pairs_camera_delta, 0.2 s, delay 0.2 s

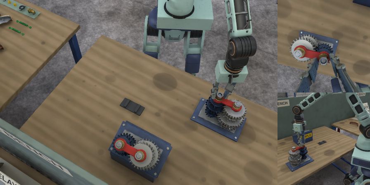R 326 6 1102, 1 53 85, -100 0 1, 37. Base. Camera 1131, 0 -52 -85

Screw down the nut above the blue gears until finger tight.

position x=+0 y=+0 z=+0 rotation rx=-0.6 ry=-26.1 rz=-41.8 | base forward=+0 left=+0 turn_left=+0.0
